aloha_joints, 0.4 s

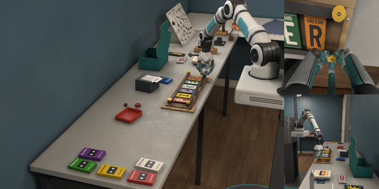R joints 53 59 73 0 48 84, 452 -521 56, 0 0 -100, -73 -69 1, 20, tips 0 -17 146, 17 -5 147, 12 15 147, -11 15 146, -17 -6 147. Torso joints 733. Base. Camera -37 2014 1078, 31 -85 -42, -94 -34 -1
[0.925, 1.028, 1.271, -0.008, 0.840, 1.464, 0.13, 0.000, -0.017, 0.146, 0.017, -0.005, 0.147, 0.012, 0.015, 0.147, -0.011, 0.015, 0.146, -0.017, -0.006, 0.147, 0.733, 0.000, 0.000, 0.000]

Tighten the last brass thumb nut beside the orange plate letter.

[0.926, 1.024, 1.280, -0.006, 0.830, 2.309, 0.03, 0.000, -0.005, 0.140, -0.001, -0.001, 0.136, -0.001, 0.001, 0.137, -0.001, 0.001, 0.136, 0.000, 0.000, 0.137, 0.733, 0.000, 0.000, 0.000]
